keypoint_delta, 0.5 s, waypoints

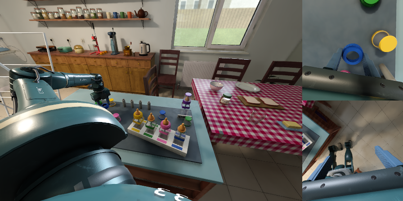R 453 56 -35, 0 100 0, 69 0 -72, 110. L -335 463 574, 0 100 0, 64 0 77, 50. Base. Head 46 36. Camera 533, 0 59 81, 100 0 0

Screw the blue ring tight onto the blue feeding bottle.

R500500500 L549393472477500507523500492 B500500500
